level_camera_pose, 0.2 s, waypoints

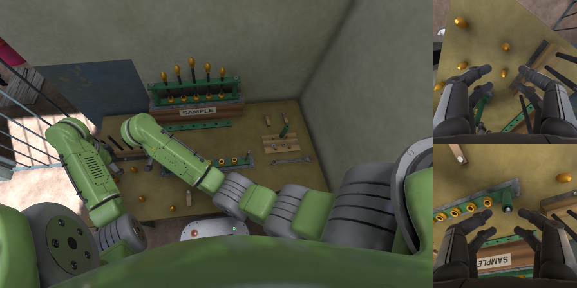R -193 713 296, 3 99 13, -98 1 20, 44, tips 19 -29 146, 18 31 146, -18 25 146, -18 -24 146. L -389 715 249, 0 100 0, -57 0 82, 46, tips 18 31 147, 18 -31 147, -18 -30 147, -18 30 147. Base. Camera 844, 0 90 43, 100 0 0
R452678324503599513402501520044t500500500i500500500m500500500r500500500 L403679312500600500443500582046t500500500i500500500m500500500r500500500 B500500500

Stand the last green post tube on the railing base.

R459670326504599513402501520047t500498500i500501500m500506501r500493500 L403679312500600500443500582045t500501500
